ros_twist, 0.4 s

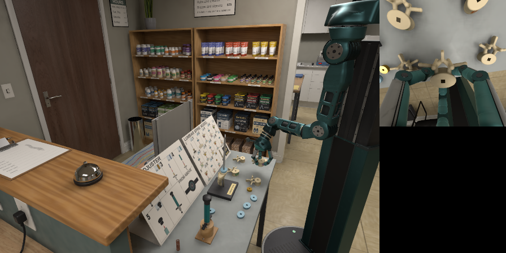R 214 -252 81, 0 0 -100, -100 -6 0, 37, tips 0 -26 152, 24 14 152, -23 13 152. Base. Camera 966 709 780, -29 -88 -37, -95 32 -3

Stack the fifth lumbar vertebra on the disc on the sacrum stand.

twist: {linear: {x: 0.108, y: 0.004, z: 0.205}, angular: {x: 0.01, y: -0.01, z: 0.07}}
gripper: {position: 0.022}
thumb: {thumb_x: 0.000, thumb_y: 0.000, thumb_z: 0.000}
index: {index_x: 0.000, index_y: 0.000, index_z: 0.000}
middle: {middle_x: 0.000, middle_y: 0.000, middle_z: 0.000}
cmd_vel: {linear: {x: 0.000, y: 0.000}, angular: {z: 0.000}}
